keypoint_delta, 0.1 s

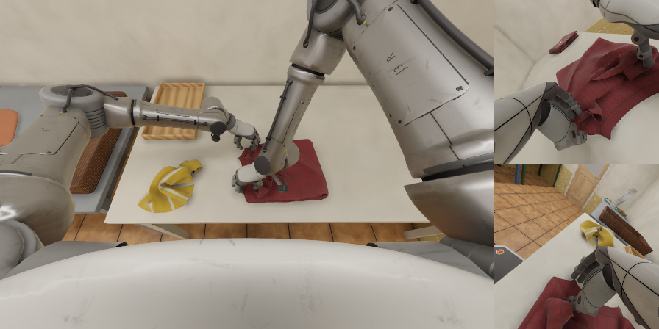R 5 642 256, 4 100 0, -100 4 -3, 35, tips 14 25 134, 25 76 136, 6 77 136, -11 77 131. L -1 639 448, 3 100 0, -100 3 -4, 33, tips 15 -27 134, 25 -75 135, 6 -76 135, -11 -76 131. Base. Head 0 60. Camera 675, 0 87 49, 100 0 0

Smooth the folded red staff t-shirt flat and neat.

R494489503495501501495499501t500500500i500501500m500500500r500500500 L491493499490499500499501501t499501500i500500500m500500500r500499500 E500500
